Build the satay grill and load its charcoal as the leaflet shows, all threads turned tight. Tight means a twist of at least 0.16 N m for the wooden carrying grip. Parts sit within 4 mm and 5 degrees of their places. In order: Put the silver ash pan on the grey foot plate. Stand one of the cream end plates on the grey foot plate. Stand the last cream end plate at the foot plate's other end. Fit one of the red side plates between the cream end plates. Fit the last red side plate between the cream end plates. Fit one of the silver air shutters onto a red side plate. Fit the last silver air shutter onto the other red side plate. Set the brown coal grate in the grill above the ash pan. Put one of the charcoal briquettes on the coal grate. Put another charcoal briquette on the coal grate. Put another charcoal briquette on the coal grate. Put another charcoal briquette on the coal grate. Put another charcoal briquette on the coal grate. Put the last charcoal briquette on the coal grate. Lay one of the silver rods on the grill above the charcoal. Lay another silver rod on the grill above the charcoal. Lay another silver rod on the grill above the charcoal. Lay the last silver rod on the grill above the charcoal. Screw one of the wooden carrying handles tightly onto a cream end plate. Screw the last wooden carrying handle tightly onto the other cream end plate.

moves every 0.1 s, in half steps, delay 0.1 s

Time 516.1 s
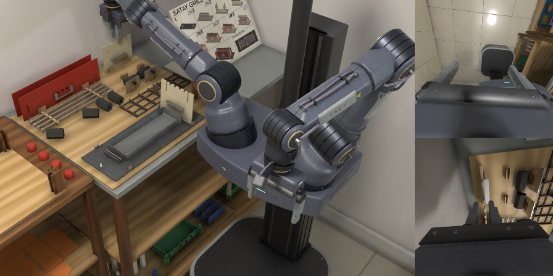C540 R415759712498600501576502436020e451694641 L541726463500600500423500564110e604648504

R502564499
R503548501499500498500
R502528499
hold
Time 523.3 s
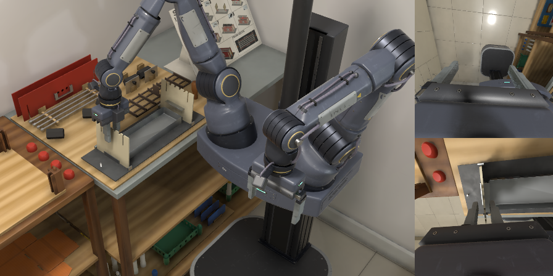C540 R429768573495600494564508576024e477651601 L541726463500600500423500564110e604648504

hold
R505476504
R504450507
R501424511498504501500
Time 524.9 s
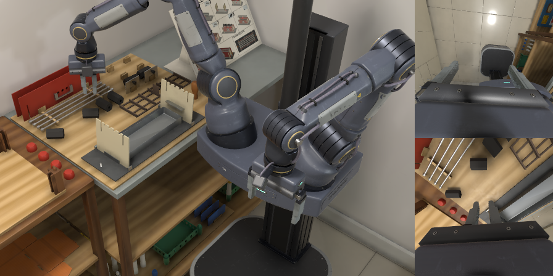C540 R405751615496600500600504508020e473653603 L541726463500600500423500564110e604648504

R452518585500546500500
R453518587499546498500
R453518587499548498500
R453518587499548498500
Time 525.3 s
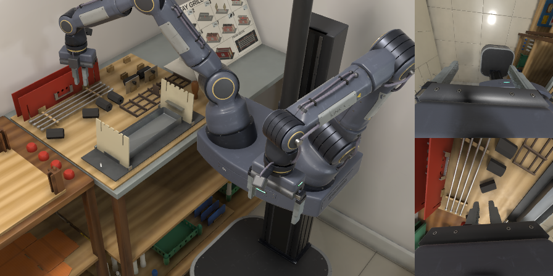C540 R394755632498600500597502475020e459662602 L540726463500600500423500564110e604648504

R453516585500546500500
R453516585499546498500
R456516576499544498500
R467514562500534500500
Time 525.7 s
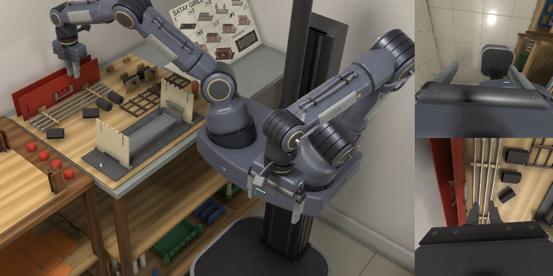C540 R384759650500600500583499444020e445677608 L540726463500600500423500564110e604648504

R479508542501522502500
R490500521501510502500
R498498505500504500500
hold
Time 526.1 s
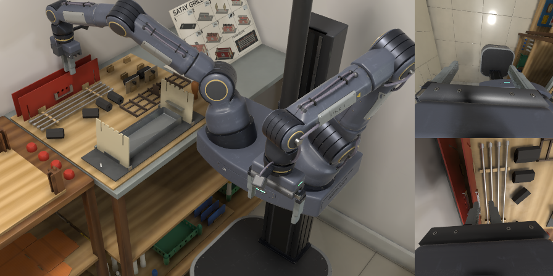C540 R381760655500600500576499435020e442683611 L541726463500600500423500564110e604648504

hold
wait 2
R502496499
R502494499
hold
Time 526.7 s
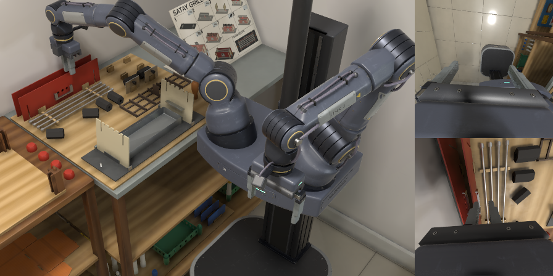C540 R380760655500600500577500436020e442683611 L540726463500600500423500564110e604648504

R504496500
hold
hold
R481490498
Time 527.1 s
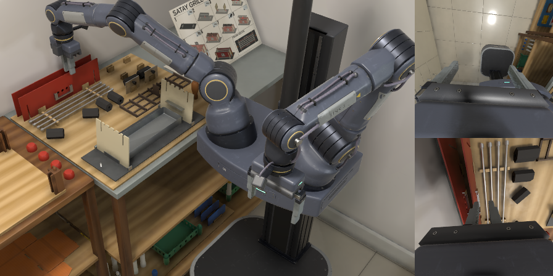C540 R380760655500600500577500436020e442683611 L540726463500600500423500564110e604648504

R461486495
R456496493
R466508495
R479526498
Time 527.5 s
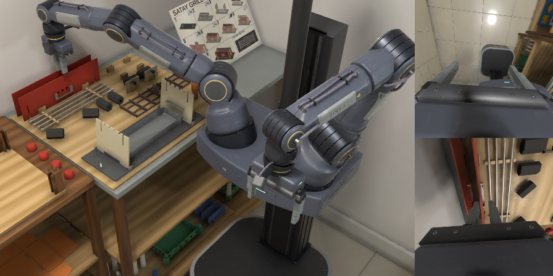C540 R372760654501600500577499436020e438691613 L540726463500600500423500564110e604648504

R493540499
R500548500
R502550499
R503546501
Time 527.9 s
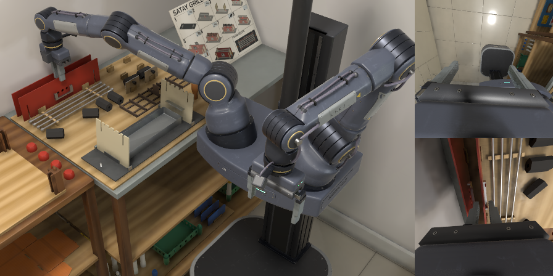C540 R371769654500600500577500436020e436696614 L540726463500600500423500564110e604648504

R503536501
R503518501
hold
hold
